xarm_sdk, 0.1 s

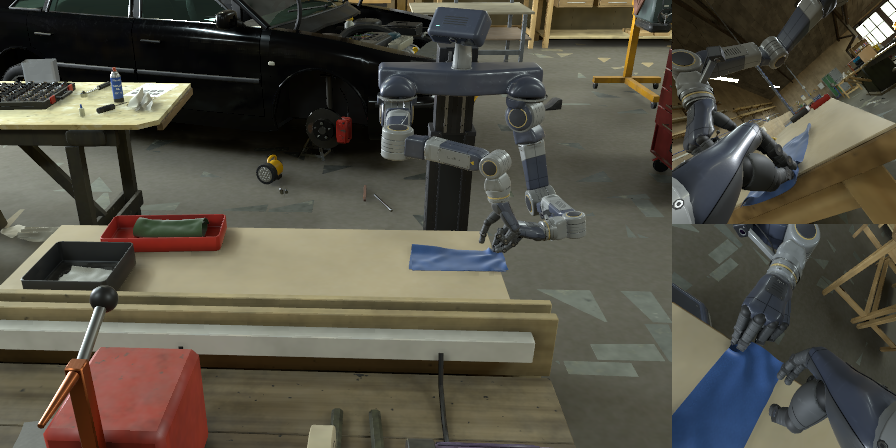R 541 50 901, 3 -45 -89, 7 89 -45, 36, tips 15 22 124, 24 72 125, 7 72 125, -10 40 66, -22 39 59. L 444 87 839, 12 -69 -71, -12 70 -70, 0, tips 14 -40 125, 24 -45 124, 7 -49 126, -10 -43 56, -22 -41 51. Base. Camera 2217 -291 1744, -90 -5 -43, -5 100 -1
right.set_servo_cartesian([540.6, 49.9, 900.6, -153.5, 3.4, 177.3])
right.set_gripper_position(315)
right.move_thumb(15.0, 21.8, 124.3)
right.move_index(24.0, 72.5, 125.0)
right.move_middle(6.5, 72.4, 125.2)
right.move_ring(-9.9, 40.1, 65.8)
right.move_little(-21.7, 39.4, 59.2)
left.set_servo_cartesian([444.5, 86.9, 839.1, -135.2, -0.1, -170.1])
left.set_gripper_position(0)
left.move_thumb(13.7, -39.9, 125.3)
left.move_index(24.3, -45.4, 124.0)
left.move_middle(7.0, -48.5, 126.1)
left.move_ring(-10.0, -42.8, 56.1)
left.move_little(-21.7, -41.4, 51.1)
base.move(0.0, 0.0, 0.0)

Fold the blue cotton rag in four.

right.set_servo_cartesian([538.3, 62.7, 897.7, -150.9, 4.0, 179.8])
right.set_gripper_position(314)
right.move_thumb(15.1, 21.6, 124.4)
right.move_middle(6.5, 72.5, 125.2)
right.move_ring(-9.9, 40.2, 65.3)
right.move_little(-21.4, 39.5, 58.9)
left.set_servo_cartesian([444.7, 87.0, 840.2, -135.8, -0.1, -170.1])
left.move_thumb(18.4, -69.3, 112.1)
left.move_index(19.7, -36.2, 119.3)
left.move_middle(4.3, -34.8, 117.6)
left.move_ring(-10.3, -42.3, 56.3)
left.move_little(-21.1, -40.6, 51.4)
base.move(0.0, 0.1, 0.0)
